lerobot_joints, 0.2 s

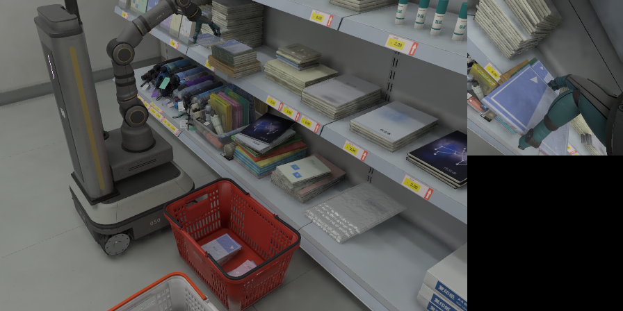R joints 9 -11 5 76 0 76 -5, 422 -11 770, 3 -7 -100, 100 -1 3, 81, tips 13 -18 99, 18 95 101, 4 95 103. Torso joints 9. Base. Camera -514 -1533 1378, 48 68 -56, 82 -58 0
{"j1.pos": 9.2, "j2.pos": -10.8, "j3.pos": 5.3, "j4.pos": 75.7, "j5.pos": -0.1, "j6.pos": 76.3, "j7.pos": -4.6, "grip.pos": 100, "thumb_x.pos": 13.2, "thumb_y.pos": -18.3, "thumb_z.pos": 99.3, "index_x.pos": 18.3, "index_y.pos": 95.0, "index_z.pos": 101.3, "middle_x.pos": 4.0, "middle_y.pos": 94.7, "middle_z.pos": 102.7, "t1.pos": 8.6, "forward.pos": 0.0, "left.pos": 0.0, "turn_left.pos": 0.0}

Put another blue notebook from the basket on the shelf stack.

{"j1.pos": 9.1, "j2.pos": -3.5, "j3.pos": 5.4, "j4.pos": 70.8, "j5.pos": 0.1, "j6.pos": 73.9, "j7.pos": -4.0, "grip.pos": 100, "thumb_x.pos": 13.2, "thumb_y.pos": 6.7, "thumb_z.pos": 105.3, "index_x.pos": 17.4, "index_y.pos": 75.8, "index_z.pos": 106.5, "middle_x.pos": 4.2, "middle_y.pos": 85.4, "middle_z.pos": 104.1, "t1.pos": 8.6, "forward.pos": 0.1, "left.pos": 0.0, "turn_left.pos": 0.0}
